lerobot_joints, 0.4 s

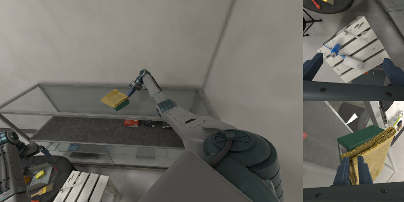R joints 57 26 43 58 -98 162, 778 -403 1105, 23 65 -73, -20 76 61, 14. L joints 44 0 63 0 -107 0, 724 239 990, 0 0 -100, 0 -100 0, 110. Torso joints 894. Camera 121 -59 1617, 58 -52 -62, -67 -75 0
{"right_j1.pos": 56.5, "right_j2.pos": 25.6, "right_j3.pos": 42.8, "right_j4.pos": 57.9, "right_j5.pos": -97.8, "right_j6.pos": 162.1, "right_grip.pos": 13, "left_j1.pos": 44.2, "left_j2.pos": 0.0, "left_j3.pos": 63.1, "left_j4.pos": -0.1, "left_j5.pos": -107.1, "left_j6.pos": 0.0, "left_grip.pos": 100, "t1.pos": 894.5}

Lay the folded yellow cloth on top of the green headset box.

{"right_j1.pos": 58.0, "right_j2.pos": 27.2, "right_j3.pos": 40.4, "right_j4.pos": 58.2, "right_j5.pos": -98.7, "right_j6.pos": 160.2, "right_grip.pos": 13, "left_j1.pos": 44.2, "left_j2.pos": 0.0, "left_j3.pos": 63.1, "left_j4.pos": -0.1, "left_j5.pos": -107.1, "left_j6.pos": 0.0, "left_grip.pos": 100, "t1.pos": 894.5}
